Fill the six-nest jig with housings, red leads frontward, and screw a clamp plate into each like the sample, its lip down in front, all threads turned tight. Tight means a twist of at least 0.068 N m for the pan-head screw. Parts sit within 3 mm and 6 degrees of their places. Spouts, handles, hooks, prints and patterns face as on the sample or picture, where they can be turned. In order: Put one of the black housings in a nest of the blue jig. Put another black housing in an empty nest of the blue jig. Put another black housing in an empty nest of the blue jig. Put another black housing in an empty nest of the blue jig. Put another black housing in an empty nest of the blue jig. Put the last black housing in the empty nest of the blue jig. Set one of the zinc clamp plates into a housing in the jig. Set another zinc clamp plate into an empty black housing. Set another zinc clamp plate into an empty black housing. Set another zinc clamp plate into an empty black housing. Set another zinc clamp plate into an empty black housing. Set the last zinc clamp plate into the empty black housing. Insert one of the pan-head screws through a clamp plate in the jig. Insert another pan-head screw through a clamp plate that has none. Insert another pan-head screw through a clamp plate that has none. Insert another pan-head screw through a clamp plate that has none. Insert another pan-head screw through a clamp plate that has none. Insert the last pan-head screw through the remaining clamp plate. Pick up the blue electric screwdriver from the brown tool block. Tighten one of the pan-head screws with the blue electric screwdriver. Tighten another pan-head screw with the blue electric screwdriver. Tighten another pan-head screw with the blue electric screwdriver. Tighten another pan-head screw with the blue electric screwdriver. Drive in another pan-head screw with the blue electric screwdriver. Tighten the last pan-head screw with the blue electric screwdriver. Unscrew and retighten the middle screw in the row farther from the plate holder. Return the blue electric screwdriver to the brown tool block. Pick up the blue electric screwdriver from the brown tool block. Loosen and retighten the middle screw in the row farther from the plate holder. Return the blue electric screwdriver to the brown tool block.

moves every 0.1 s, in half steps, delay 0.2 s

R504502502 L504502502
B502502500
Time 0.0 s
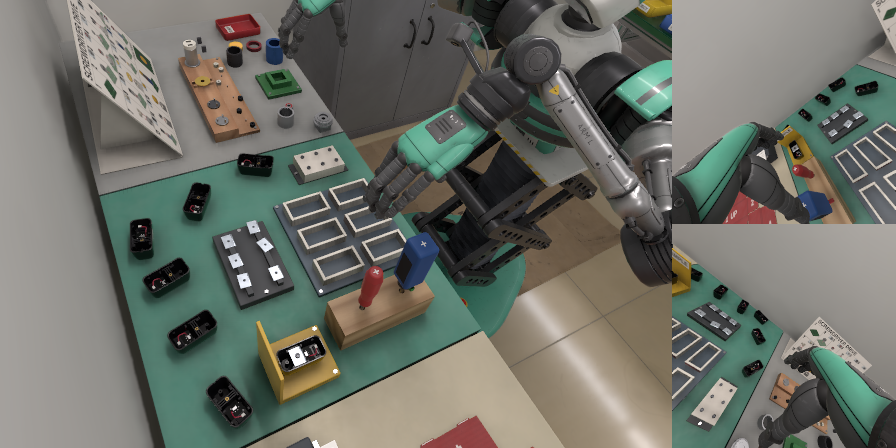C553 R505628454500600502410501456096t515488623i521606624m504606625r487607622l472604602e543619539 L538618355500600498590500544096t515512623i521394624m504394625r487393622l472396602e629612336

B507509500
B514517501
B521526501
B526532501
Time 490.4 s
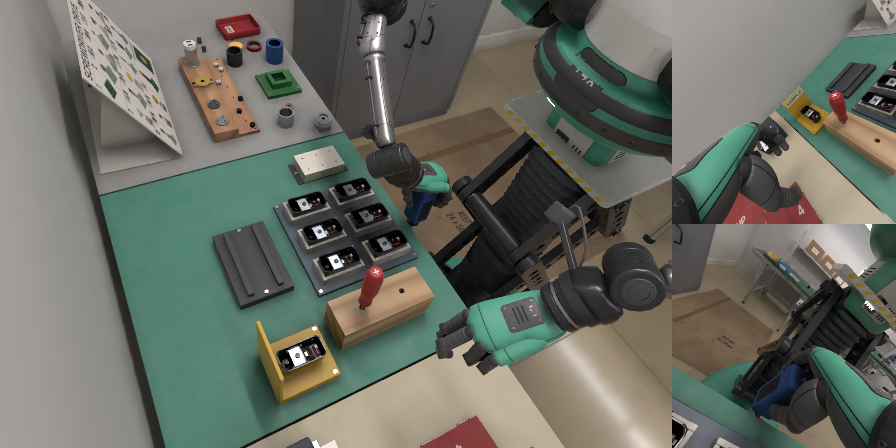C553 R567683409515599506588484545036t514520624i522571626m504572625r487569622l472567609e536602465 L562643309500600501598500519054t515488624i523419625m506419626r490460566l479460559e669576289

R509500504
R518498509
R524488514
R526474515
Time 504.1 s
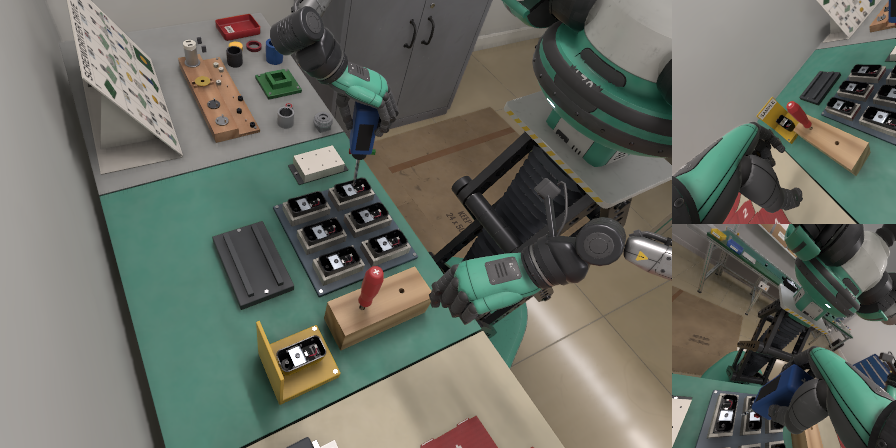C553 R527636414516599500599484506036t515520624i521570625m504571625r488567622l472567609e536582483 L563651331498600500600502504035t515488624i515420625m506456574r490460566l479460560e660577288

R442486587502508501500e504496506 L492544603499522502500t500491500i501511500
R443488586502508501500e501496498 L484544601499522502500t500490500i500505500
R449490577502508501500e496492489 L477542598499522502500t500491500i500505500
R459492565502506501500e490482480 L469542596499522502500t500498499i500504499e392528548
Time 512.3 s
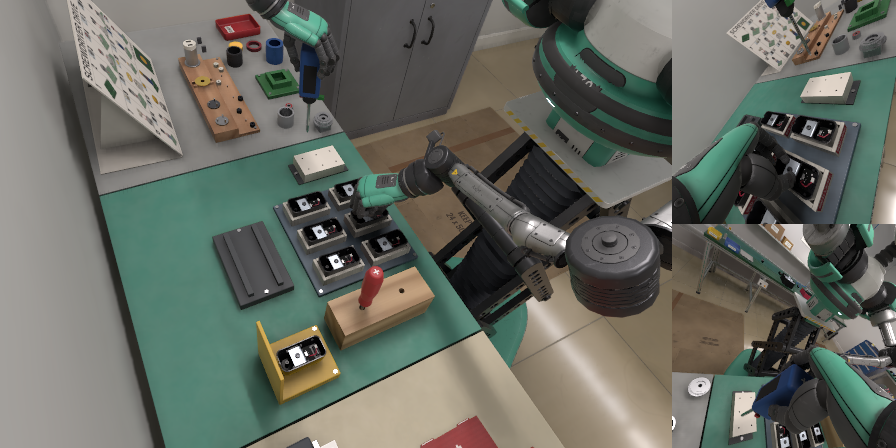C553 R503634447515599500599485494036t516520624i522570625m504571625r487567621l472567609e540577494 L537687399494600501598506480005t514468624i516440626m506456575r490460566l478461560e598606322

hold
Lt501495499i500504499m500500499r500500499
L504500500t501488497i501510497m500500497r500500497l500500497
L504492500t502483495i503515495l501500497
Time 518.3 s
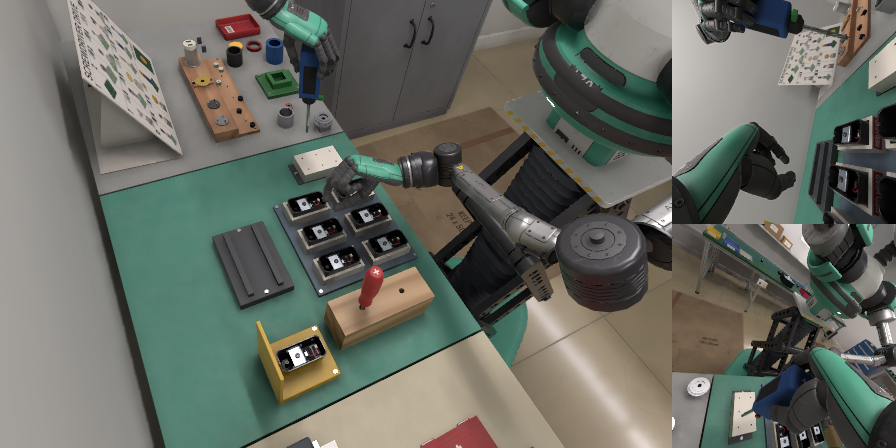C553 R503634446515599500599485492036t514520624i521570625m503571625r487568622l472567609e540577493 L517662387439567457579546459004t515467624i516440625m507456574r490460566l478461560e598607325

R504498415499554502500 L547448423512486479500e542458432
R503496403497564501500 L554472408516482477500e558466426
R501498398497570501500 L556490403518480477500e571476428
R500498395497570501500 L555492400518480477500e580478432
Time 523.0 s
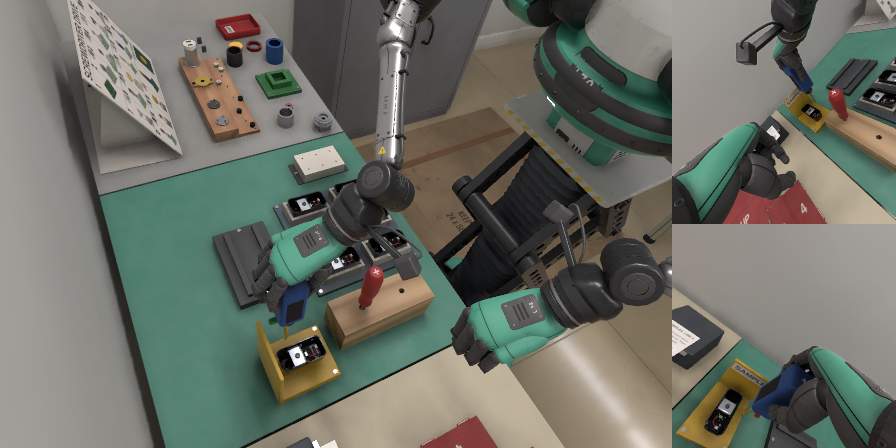C553 R499651328487599496412487455036t515520624i521571625m503571625r487568622l472567609e542575423 L562643309500600498598500519004t515467624i516440625m507456574r490460566l478461560e670580289

hold
hold
hold
R503498504
R499498502
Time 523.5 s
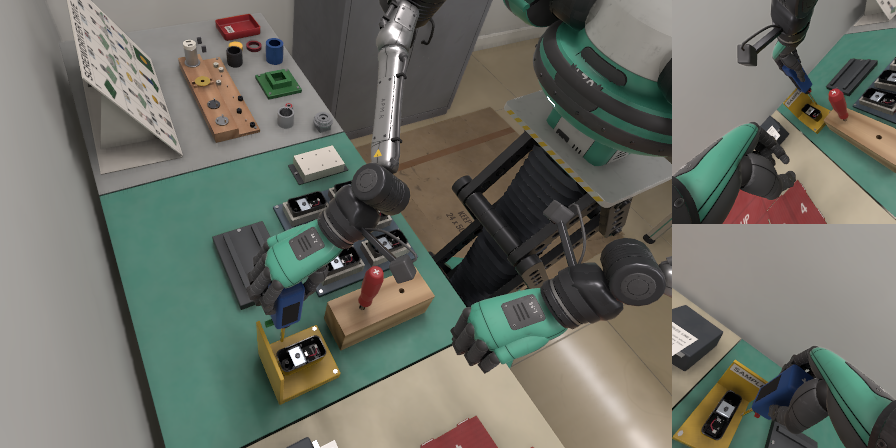C553 R498651327487599496412487455036t515520624i521571625m503571625r487568622l472567609e543576422 L562643309500600498598500519004t515467624i516440625m507456574r490460566l478461560e670580289

R498498499e509534482
R496498500
R495500502
R494494499500500500500
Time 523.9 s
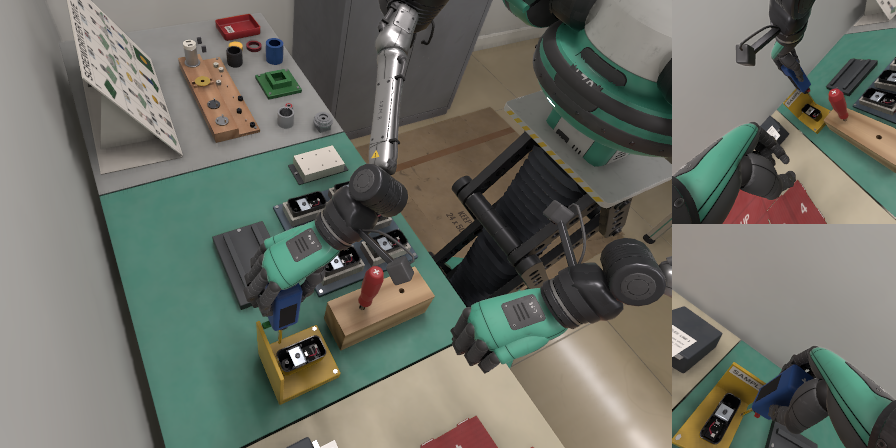C553 R497651326487599496412487455036t515520624i521571625m503571625r487568622l472567609e543577421 L562643309500600498598500519004t515467624i516440625m507456574r490460566l478461560e670580289

R497496501
Rt503543483m501488496r501494498
R505500504
hold
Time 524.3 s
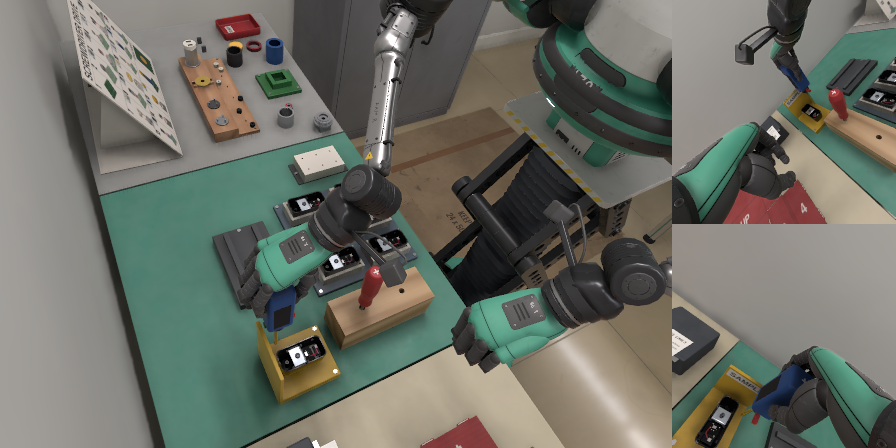C553 R495651326488599496411487455036t515520624i521571625m503571625r487568622l472567609e543579420 L562643309500600498598500519004t515467624i516440625m507456574r490460566l478461560e670581289

hold
R514498509
R521496512
R524486514
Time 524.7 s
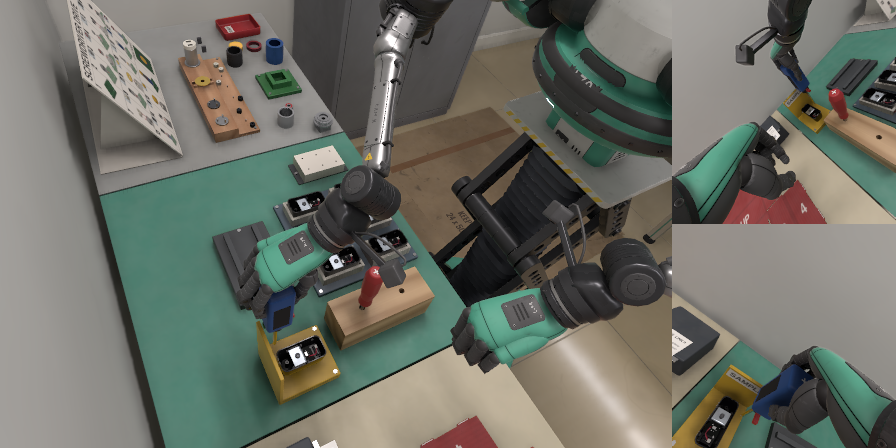C553 R495651326487599496411487455036t515520624i521571625m504571625r487567622l472567609e543579420 L562643309500600498598500519004t515467624i516440625m507456574r490460566l478461560e670581289

R524472514
R519454511
R516444508
R511452505
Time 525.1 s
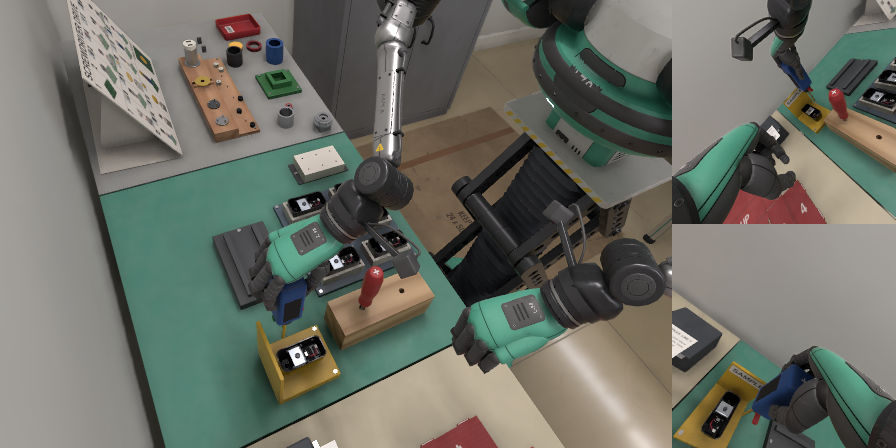C553 R499647328487599496411487455036t515520624i521570625m504571625r487567622l472567609e542576423 L562643309500600498598500519004t515467624i516440625m507456574r490460566l478461560e670581289

R509468504
R506484505
hold
R503498504
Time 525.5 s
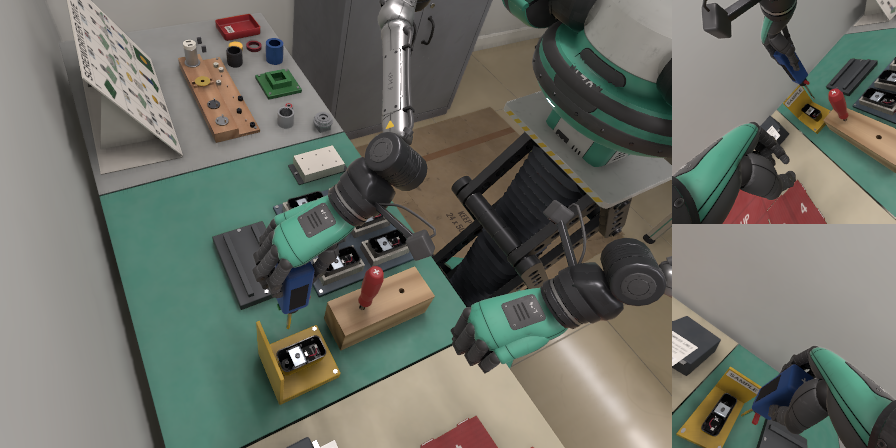C553 R500639328487599496411487455036t515520624i521571625m504571625r487567622l472567609e541572426 L562643309500600498598500519004t515467624i516440625m507456574r490460566l478461560e670581289

hold
hold
R506490505
R506480510500496500500
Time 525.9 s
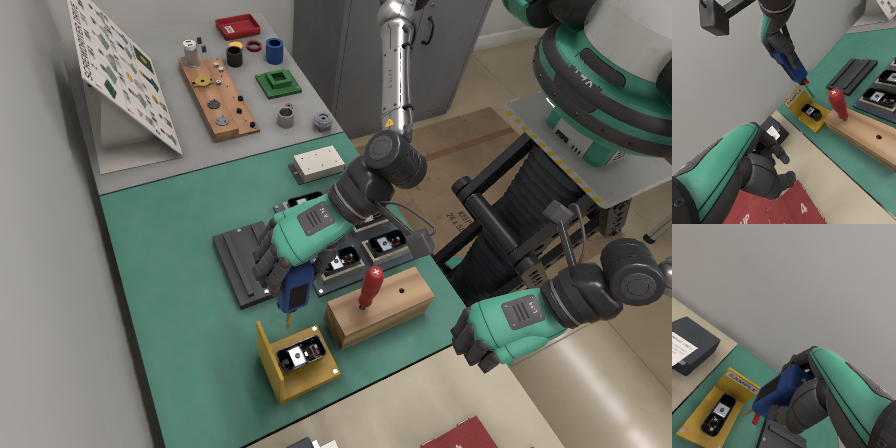C553 R500639328487599496411487455036t515520624i521571625m504571625r487567622l472567609e541571426 L562643309500600498598500519004t515467624i516440625m507456574r490460566l478461560e670581289

R515480525500486500500
R525488544500474500500
R535496566500458500500
R545502582500446500500e472494602
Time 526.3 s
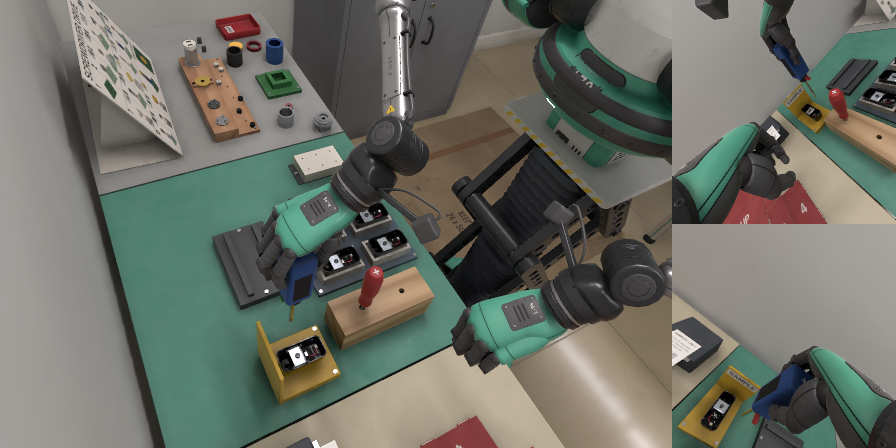C553 R502636331488599495415487449036t515520624i521571625m504571625r487567622l472567609e539570429 L562643309500600498598500519004t515467624i516440625m507456574r490460566l478461560e670581289

R552508594500440500500e480496610
R555510598501438498500e489500613
R556510599501436498500e500500605 Le476500495
R556510599501434498500
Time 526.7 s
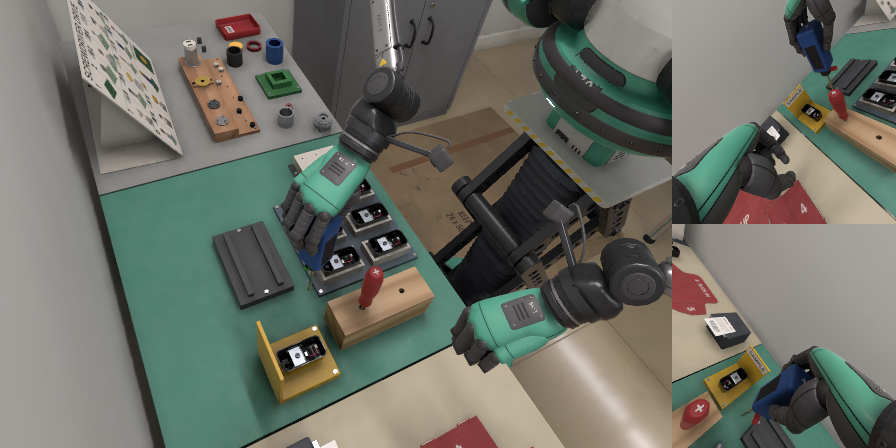C553 R511636348490599491441486420036t515520624i521570625m504571625r487567622l472567609e533566453 L562643309500600498598500519004t515467624i516440625m507456574r490460566l478461560e670580289

R557512592503436499500
R549508586501442498500
R550508584501442498500e516542568
R551508587501440498500e519564571 L504502502
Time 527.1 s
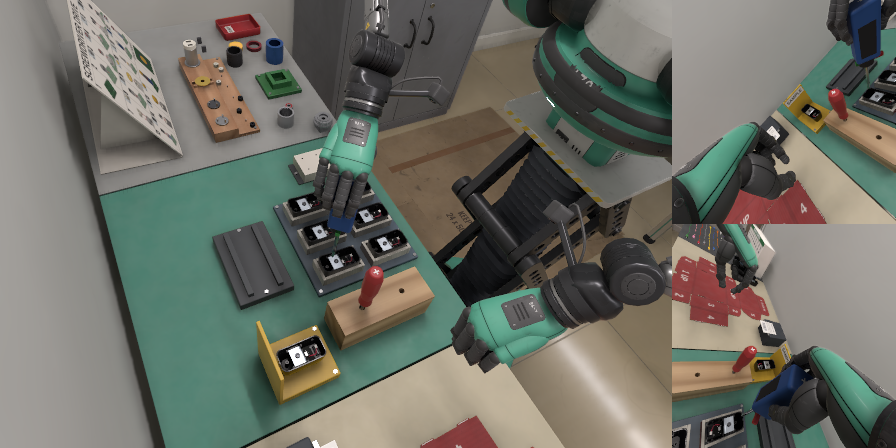C553 R522638368496599488483487402036t515520624i521571625m504571625r487567622l472567609e535565477 L562643309500600498598500519004t515467624i516440625m507456574r490460566l478461560e670580289

R554510591501438498500e521562557
R553510593501436498500t502543483r501495499e522548546
R547504585499442497500e518528531
R542512569502452496500e508520515
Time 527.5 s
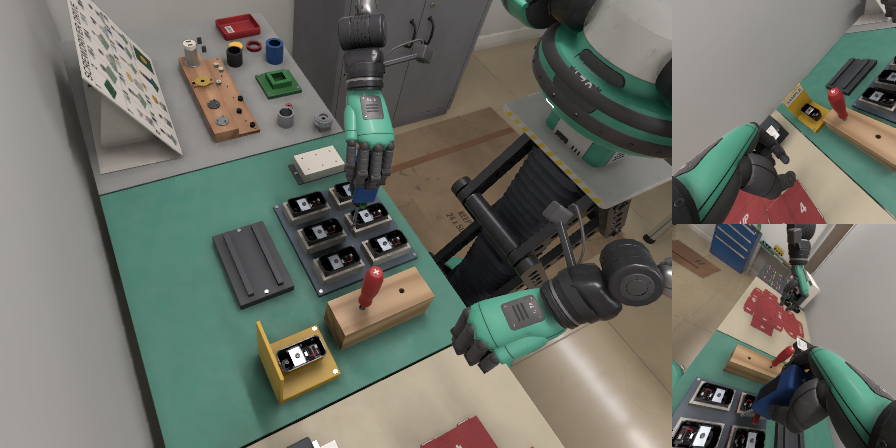C553 R531640386501599487526488404036t515520624i521571625m504571625r487567622l472567609e541575494 L562643309500600498598500519004t515467624i516440625m507456574r490460566l478461560e670581289

R530512548501466498500e500512500
R518516527501480498500
R509514513
R505510507
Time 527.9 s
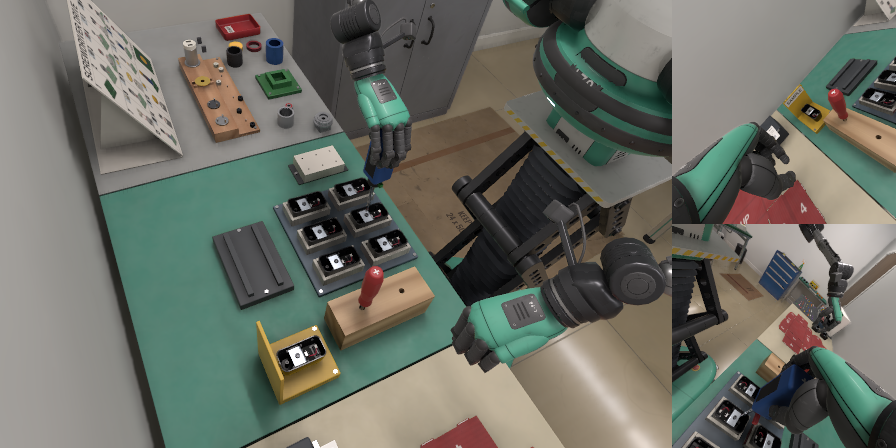C553 R539642399506599488554487417036t515520624i521570625m504571625r487568622l472567609e546578502 L562643309500600498598501519004t515467624i516440625m507456574r490460566l478461560e670580289

hold
hold
hold
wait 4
R502502501
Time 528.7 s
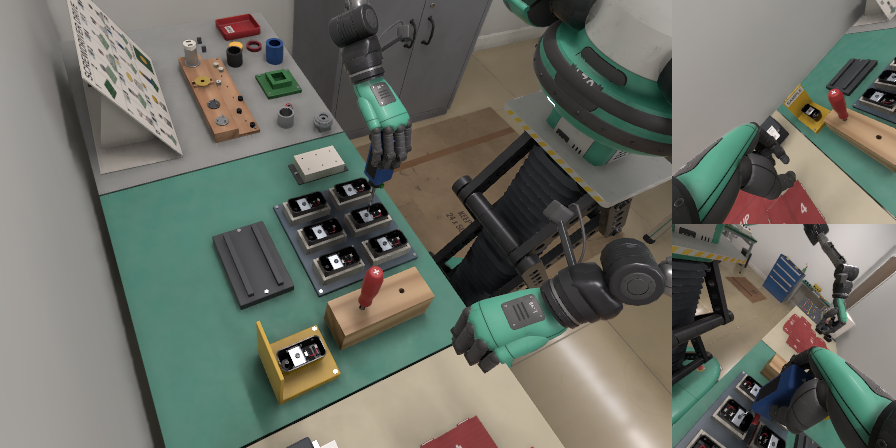C553 R539644400507599489555487418036t514520624i521570625m504571625r487568622l472567609e546579503 L562643309500600498598500519004t515467624i516440625m507456574r490460566l478461560e670580289

R503506499
R503510499
R502514501
R503516504
R503516504
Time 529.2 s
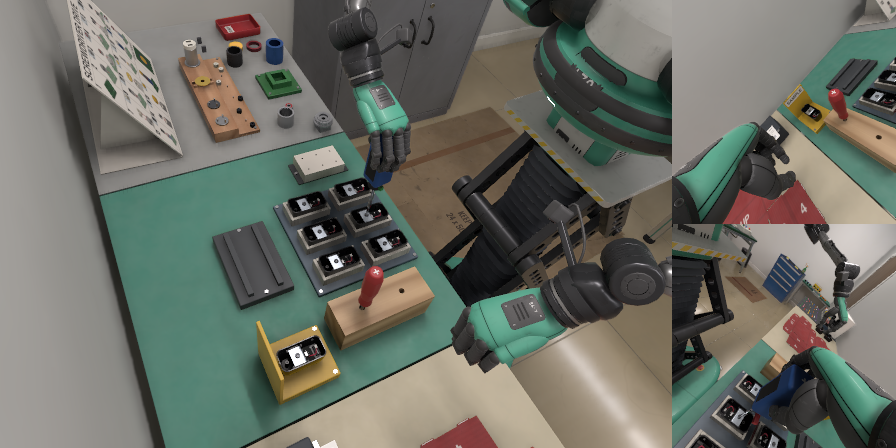C553 R539645399507599489555487418036t514520624i521570625m504571625r487568622l472567609e545579502 L562643309500600498598500519004t515467624i516440625m507456574r490460566l478461560e670580289

R505516504
R505512503
R503510504
R503510504500502500500
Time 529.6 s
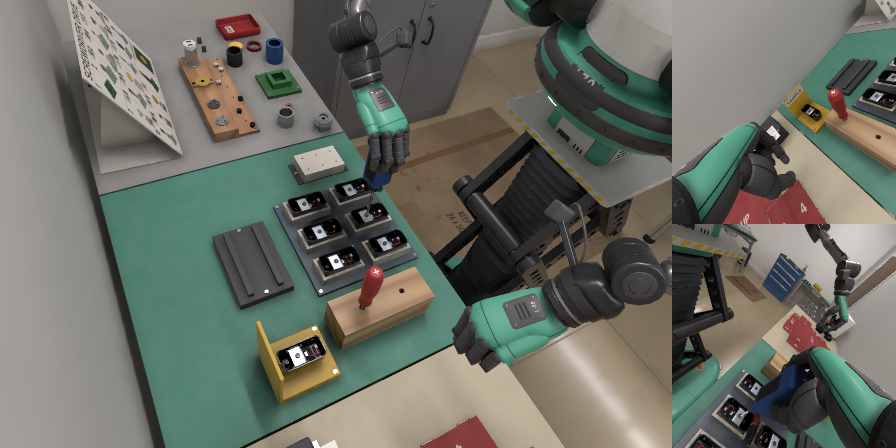C553 R539646399506599488555487418036t514520624i521571625m504571625r487568622l472567609e545580502 L563643309500600498598501519004t515467624i516440625m507456574r490460566l478461560e670580289

R505508504
hold
R501508503501502498500
hold
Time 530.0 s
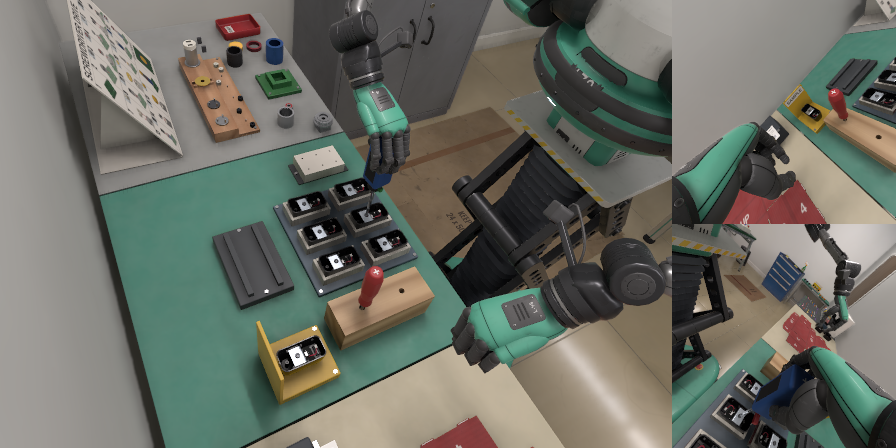C553 R539646399506599488554487417036t514520624i521570625m504571625r487568622l472567609e546580502 L562643309500600498598500519004t515467624i516440625m507456574r490460566l478461560e670580289

R504508502500502500500
R505508503500502500500
hold
R505508504500502500500t504543483r501493498
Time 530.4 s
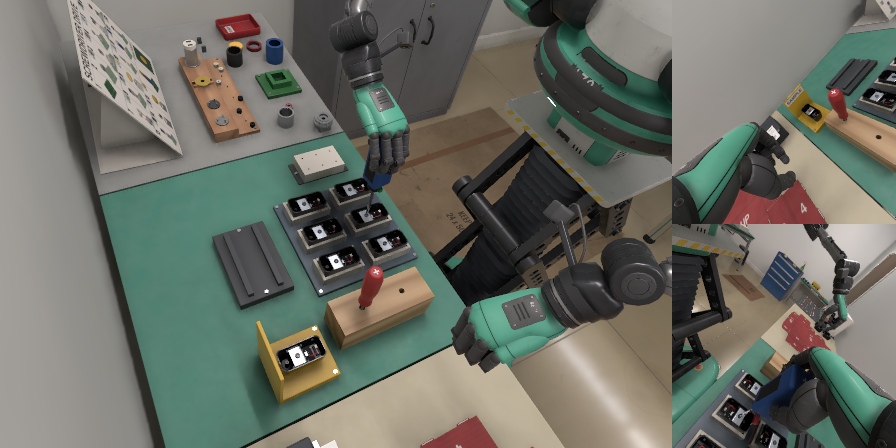C553 R539646399506599488553487416036t514520624i521570625m504571625r487568622l472567609e546580502 L562643309500600498598501519004t515467624i516440625m507456574r490460566l478461560e670580289

R503508504500504500500
hold
hold
R505508503500502500500
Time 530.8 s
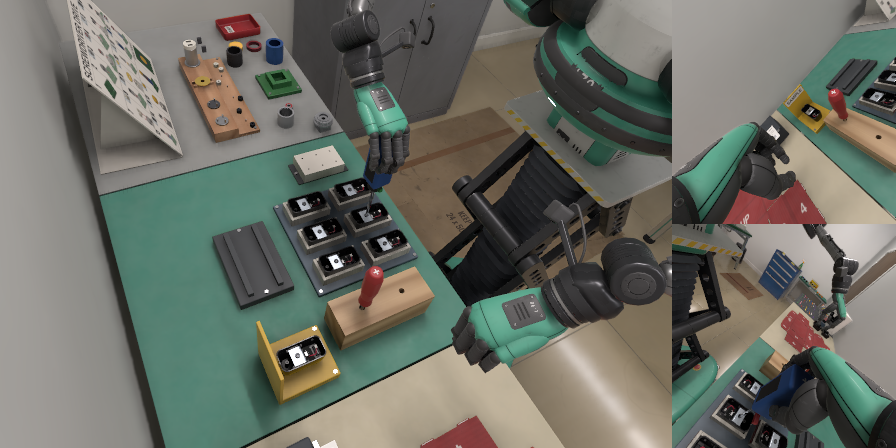C553 R539646399506599488552487415036t514520624i521571625m504571625r487568622l472567609e546580503 L562643309500600498598501519004t515467624i516440625m507456574r490460566l478461560e670580289

hold
hold
R501508503501502498500
hold
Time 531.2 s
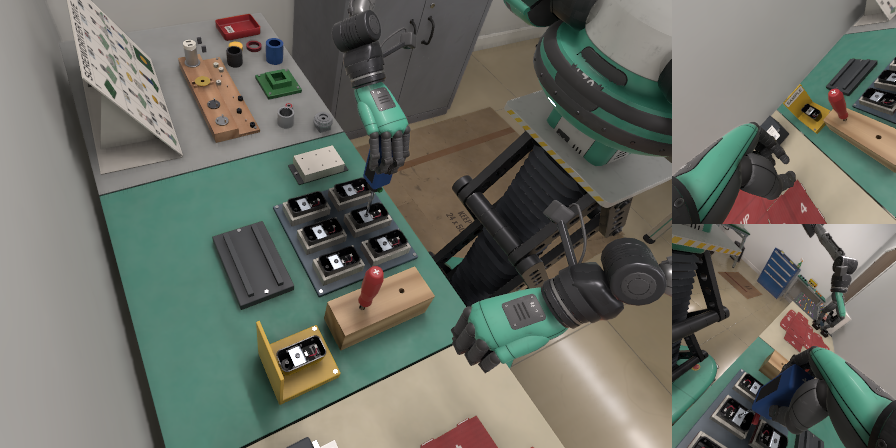C553 R539646399506599488551487415036t514520624i521571625m504571625r487568622l472567609e546580503 L562643309500600498598501519004t515467624i516440625m507456574r490460566l478461560e670580289

R504508502500502500500
R505508503
R505508503500502500500
hold
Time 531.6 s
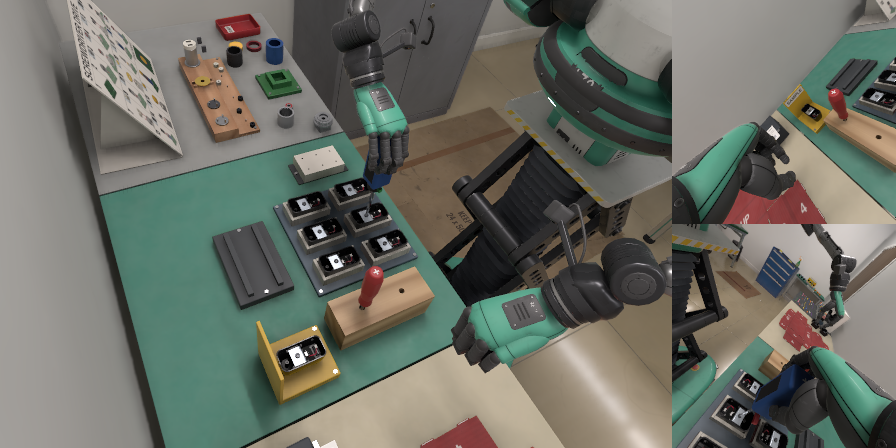C553 R539647399506599488550487414036t515520624i521571625m504571625r487568622l472567609e546580503 L562643309500600498598501519004t515467624i516440625m507456574r490460566l478461560e670580289

R505508504500502500500
hold
R501508503501502498500
hold
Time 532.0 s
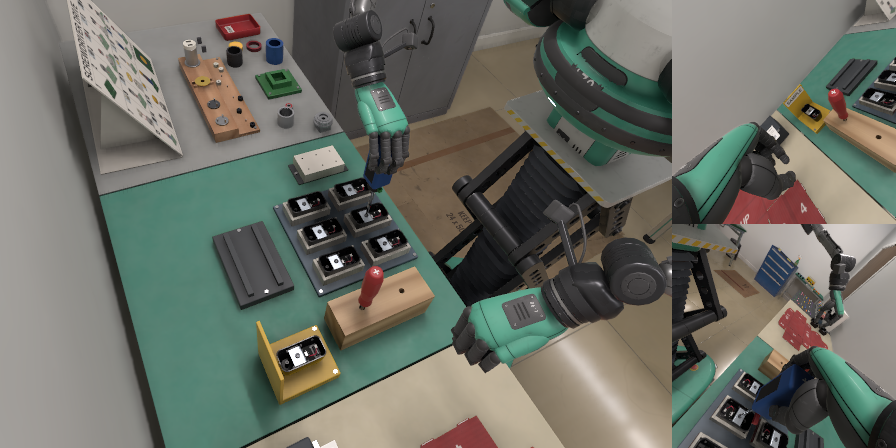C553 R539647399505599488548487413036t515520624i521571625m504571625r487568622l472567609e547580504 L562643309500600498598501519004t515467624i516440625m507456574r490460566l478461560e670580289

R504508502500502500500
hold
R504508500502502501500
R503508504500504500500
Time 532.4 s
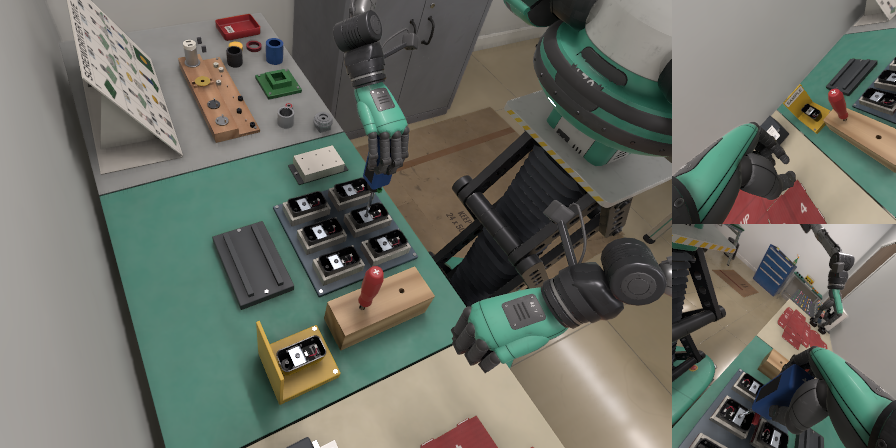C553 R539647399505599488547487413036t515520624i521571625m504571625r487568622l472567609e547580504 L562643309500600498598501519004t515467624i516440625m507456574r490460566l478461560e670580289

hold
R505506503500502500500
hold
R502508501501502498500
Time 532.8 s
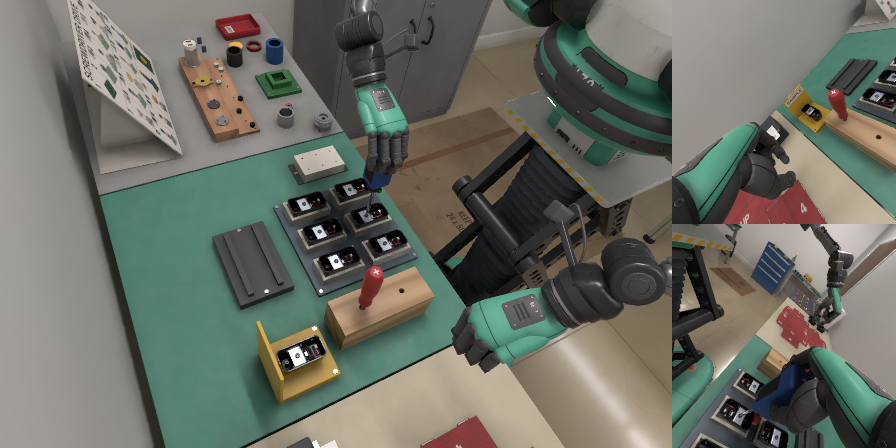C553 R539647399505599488546487412036t514520624i521570625m504571625r487568622l472567609e547580504 L562643309500600498598501519004t515467624i516440625m507456574r490460566l478461560e670580289

hold
R503508504500502500500
Rt505543483
R505508504500502500500
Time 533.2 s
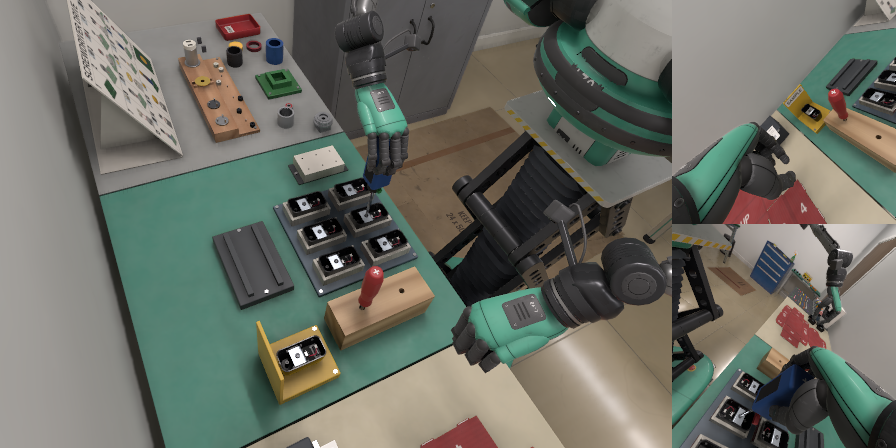C553 R539647399505599488545487412036t514520624i521570625m504571625r487568622l472567609e547580504 L563643309500600498598501519004t515467624i516440625m507456574r490460566l478461560e670580289

hold
hold
R502498501500500500500
Rt508543483i499477493
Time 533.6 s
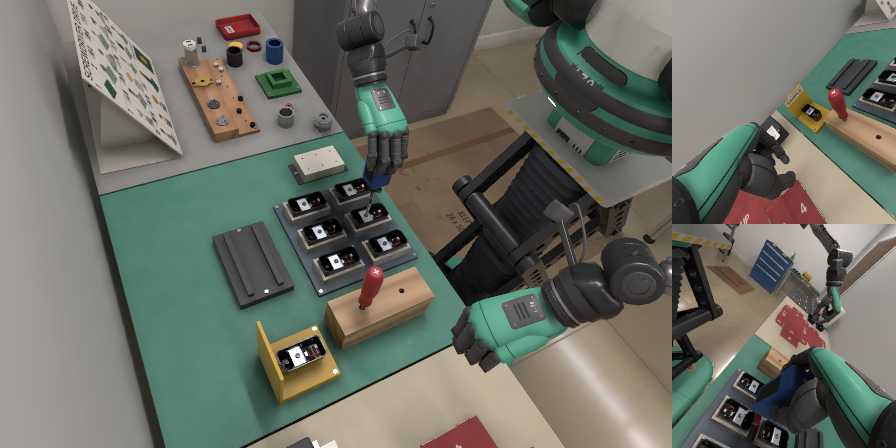C553 R539647399505599488545487411036t513520624i521570625m504571625r487569622l472567609e547580504 L562643309500600498598501519004t515467624i516440625m507456574r490460566l478461560e670580289

R503500499
hold
hold
R504500502500486500500
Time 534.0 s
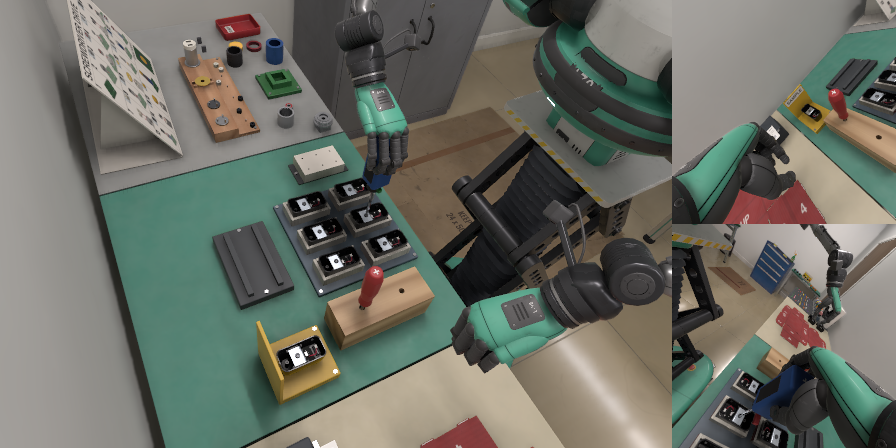C553 R539647399505599488545487412036t513520624i521570625m504572625r487569622l472567609e547580504 L562643309500600498598500519004t515467624i516440625m507456574r490460566l478461560e670580289

R501498503500470500500
R502498501500464500500
R500498500500464500500
R501498503500470500500
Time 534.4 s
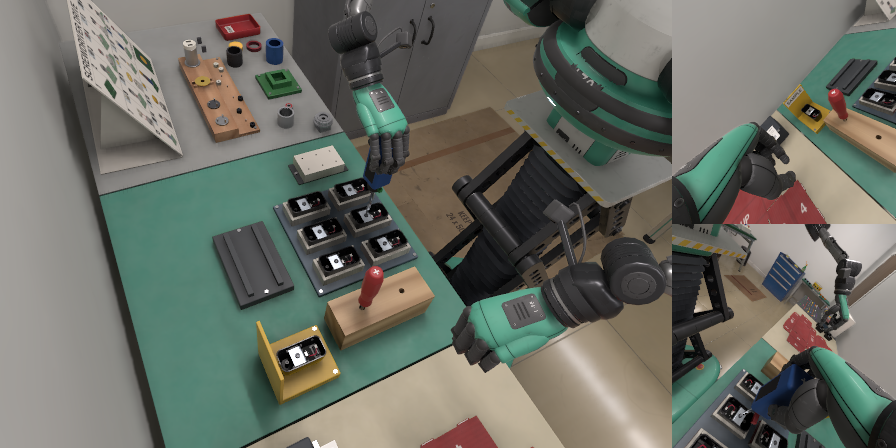C553 R539647399507599489557487419036t517520624i521571626m504571625r488567622l472567609e546581502 L562643309500600498598501519004t515467624i516440625m507456574r490460566l478461560e670580289

R505494503499478502500
R506490505499486502500
R503486504500490500500
hold
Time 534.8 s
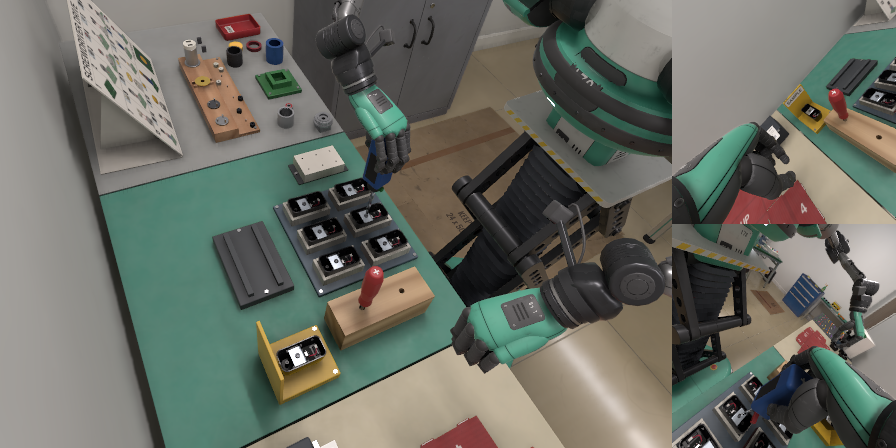C553 R539646399509599490572487432036t518520624i521571626m504570625r488566622l472567609e542582497 L562643309500600498598500519004t515467624i516440625m507456574r490460566l478461560e670580289

R502496501
Rt501543482
hold
R503498504
